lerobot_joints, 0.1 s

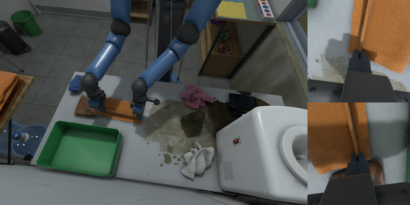R joints 14 13 73 2 -78 -100, 527 -324 788, 14 -1 -99, 99 -8 14, 3. L joints -38 30 46 -9 -63 -53, 540 -100 787, 26 -2 -97, -96 6 -26, 3. Torso joints 753. Base. Camera 823 6 1540, -45 -5 -89, -14 99 2
{"right_j1.pos": 14.4, "right_j2.pos": 12.7, "right_j3.pos": 72.8, "right_j4.pos": 1.6, "right_j5.pos": -77.8, "right_j6.pos": -100.2, "right_grip.pos": 3, "left_j1.pos": -37.7, "left_j2.pos": 29.6, "left_j3.pos": 45.6, "left_j4.pos": -9.3, "left_j5.pos": -63.0, "left_j6.pos": -52.7, "left_grip.pos": 3, "t1.pos": 752.9, "forward.pos": 0.0, "left.pos": 0.0, "turn_left.pos": 0.0}

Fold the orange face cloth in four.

{"right_j1.pos": 14.4, "right_j2.pos": 12.9, "right_j3.pos": 72.2, "right_j4.pos": 1.6, "right_j5.pos": -77.4, "right_j6.pos": -100.2, "right_grip.pos": 36, "left_j1.pos": -37.6, "left_j2.pos": 30.4, "left_j3.pos": 43.8, "left_j4.pos": -9.3, "left_j5.pos": -62.0, "left_j6.pos": -52.6, "left_grip.pos": 34, "t1.pos": 752.9, "forward.pos": 0.0, "left.pos": -0.1, "turn_left.pos": 0.0}
